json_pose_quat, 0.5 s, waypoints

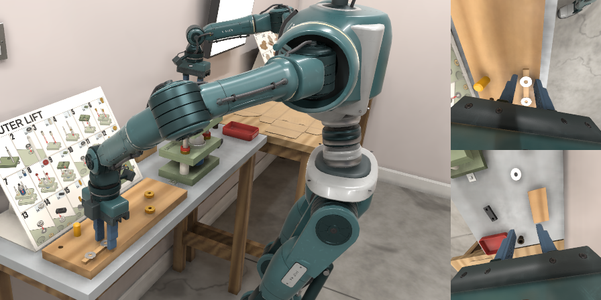R 509 -376 139, 1 -1 -100, 99 -17 1, 42. L 443 368 19, 2 1 -100, -92 40 -1, 34. Base. Camera -30 1163 687, 23 -88 -43, -96 -28 7
{"right": {"position": [0.509, -0.376, 0.139], "rotation": [0.006, 0.764, 0.645, -0.001], "gripper": 0.042}, "left": {"position": [0.443, 0.368, 0.019], "rotation": [0.009, -0.548, 0.836, -0.002], "gripper": 0.034}, "base": [0.000, 0.000, 0.000]}

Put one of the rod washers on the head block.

{"right": {"rotation": [-0.001, 0.766, 0.642, -0.001]}, "left": {"position": [0.442, 0.368, 0.020], "rotation": [0.005, -0.548, 0.836, -0.001], "gripper": 0.000}}
